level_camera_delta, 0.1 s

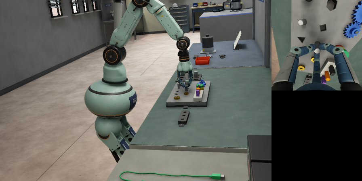R 242 527 1747, -1 100 0, 88 1 -48, 12, tips 0 -12 146, 13 8 146, -13 7 146. Base. Camera 572, -3 29 96, 99 11 0

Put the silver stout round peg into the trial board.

R501505501500500500488t500511494i485491491m515492491 B500500500
